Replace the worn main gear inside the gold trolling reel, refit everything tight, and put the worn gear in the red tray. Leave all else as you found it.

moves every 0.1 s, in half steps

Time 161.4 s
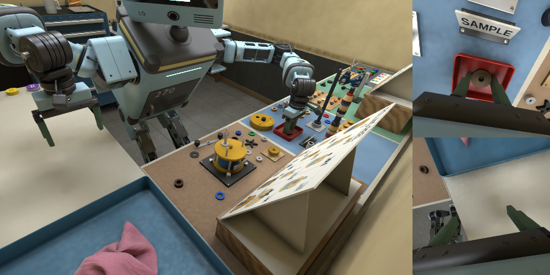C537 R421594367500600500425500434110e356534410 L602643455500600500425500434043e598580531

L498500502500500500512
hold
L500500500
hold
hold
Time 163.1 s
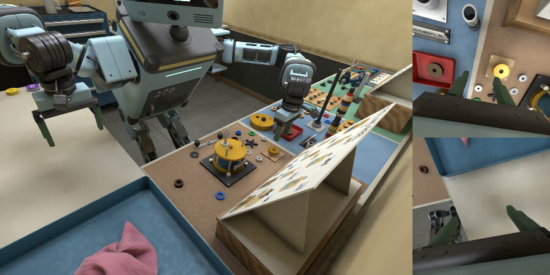C537 R421595367500600500425500434110e356533410 L583631428500600501425500434055e596574501

L461522444
L478526469
L493520488
L498508496
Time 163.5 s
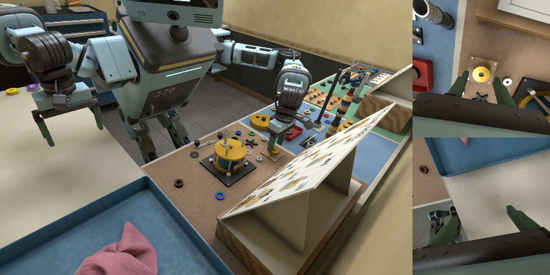C537 R421594367500600500425500434110e356533410 L576636417500600500425500434055e593577492

hold
L500500500
hold
L502508500
L502516500
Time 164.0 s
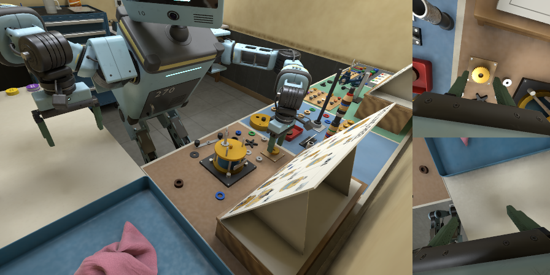C537 R421594367500600500425500434110e356533410 L576637417500600500425500434055e593577492

L500520500
L500518500
L500512500
hold
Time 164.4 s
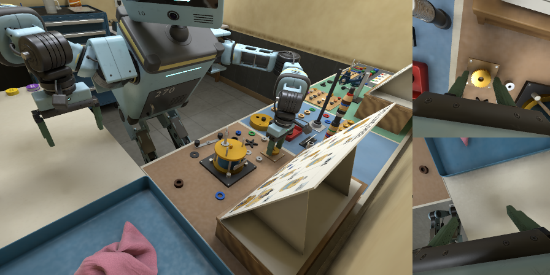C537 R421594367500600500425500434110e356533410 L576640417500600500425500434055e593579492

hold
L500500500500500500478
hold
hold
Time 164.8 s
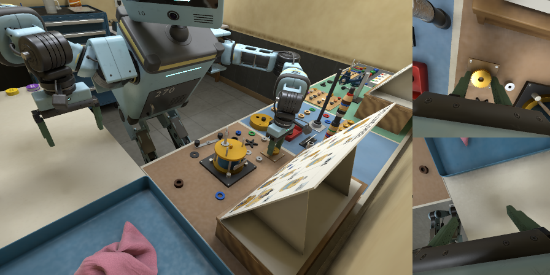C537 R421594367500600500425500434110e356533410 L576641417500600500425500434043e593579492

hold
L500492500
L500476500
L492454498
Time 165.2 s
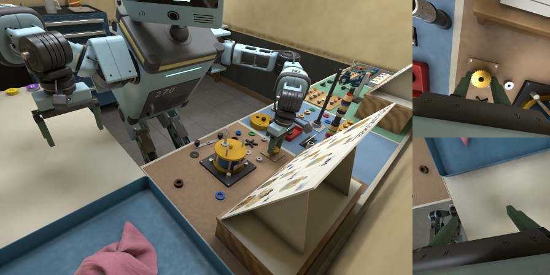C537 R421595367500600500425500434110e356533410 L576638417500600500425500434043e593578492

L474438493
L453430488
L435430483e484458469
L423432478
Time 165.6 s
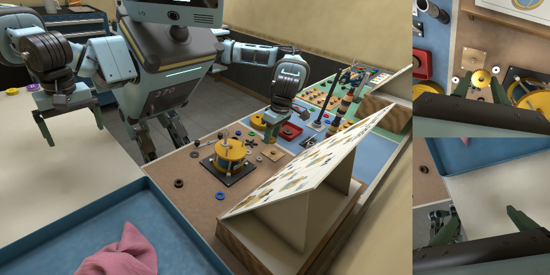C537 R421595367500600500425500434110e356534410 L567624414500600500425500434043e591571488

L417438478
L413442478
L411444476
L411446474
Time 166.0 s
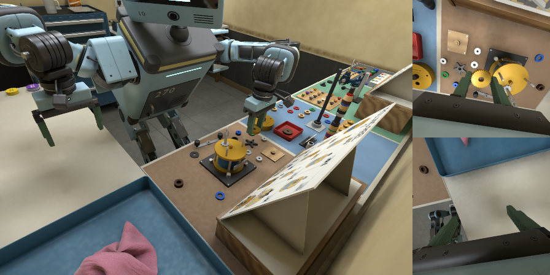C537 R421594367500600500425500434110e356534410 L547610409500600500425500434043e583563477

L411452476
L413460478
L425472480e454474458
L445490485e465482470
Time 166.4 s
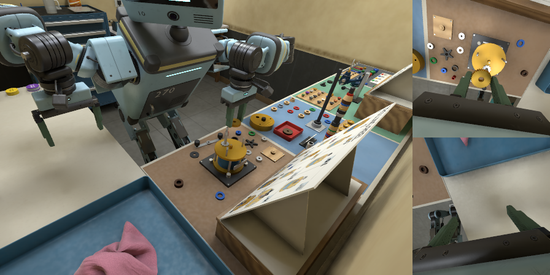C537 R421594367500600500425500434110e356534410 L529602404500600500425500434043e573557466

L472508491
L492516498
L500512500
hold
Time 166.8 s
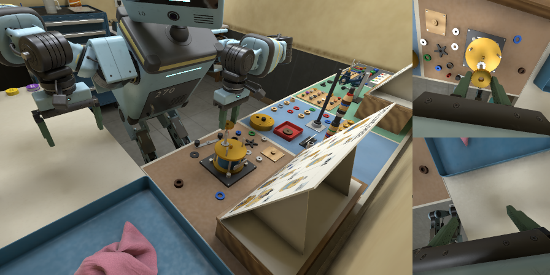C537 R421595367500600500425500434110e356534410 L525604403500600500425500434043e571557464

hold
hold
L500502500
L500506500
L500510500
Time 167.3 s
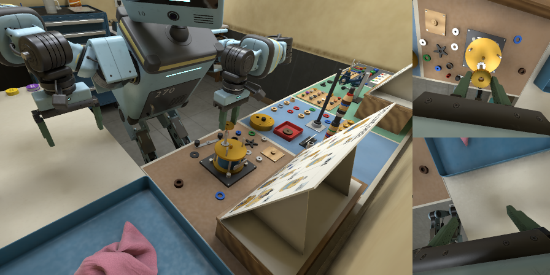C537 R421594367500600500425500434110e356534410 L525604403500600500425500434043e571558464

L500510500
L500510502
L500510502
L500510500
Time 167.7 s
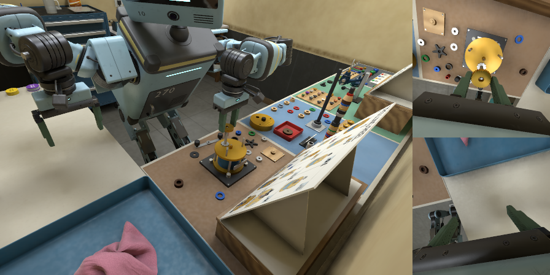C537 R421594367500600500425500434110e356534410 L525607403500600500425500434043e572559464

L500510498
L500510500
L500510500
L500508500
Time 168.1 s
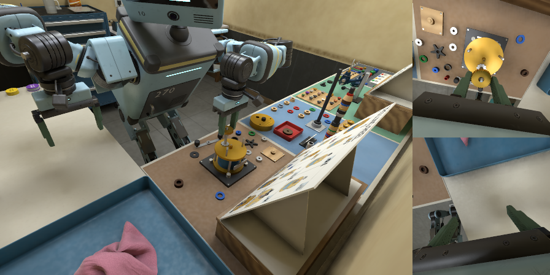C537 R421594367500600500425500434110e356534410 L525609403500600500425500434043e572560464

L500508500
L500510500
L500510500
L500510500
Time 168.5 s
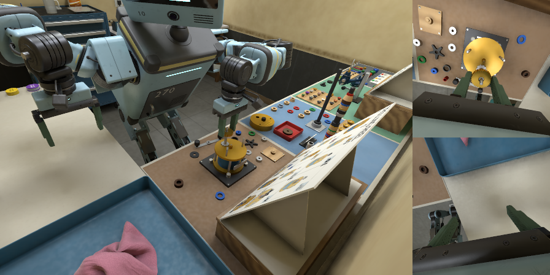C537 R421594367500600500425500434110e356534410 L525611403500600500425500434043e572562464

L500510500
L500510500
L500510500
L500510500
